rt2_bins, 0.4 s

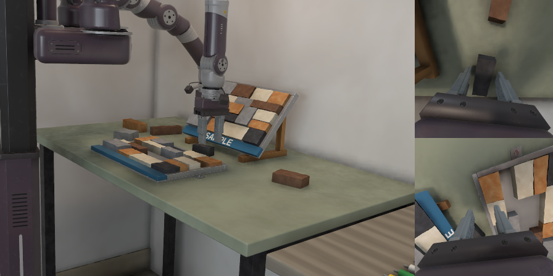R 393 -121 80, 0 0 -100, -99 -14 0, 45. L 569 319 39, -1 0 -100, -9 100 0, 55. Base. Camera -234 -1478 413, 40 89 -22, 91 -40 5

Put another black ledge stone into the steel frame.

0 128 128 128 128 128 128 133 128 128 128 128 128 126 181 128 128 128
